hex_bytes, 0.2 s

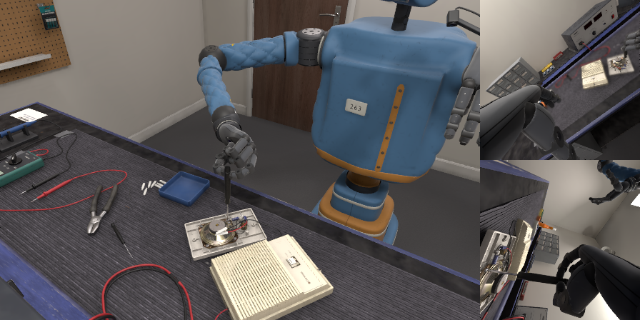R -30 408 560, -42 22 -88, 82 -33 -47, 0, tips 17 35 107, 25 56 110, 6 45 64, -14 43 56. L 402 268 533, 0 100 0, 55 0 83, 96, tips 17 13 122, 29 -106 123, 6 -107 125, -18 -107 121. Camera 548, 0 55 83, 100 0 0

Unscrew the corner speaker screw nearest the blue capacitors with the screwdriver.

7F87F17FB76B8227C6FFF800800800800800800800800800800800800800800800800800800000800800800800800800800800800800800800
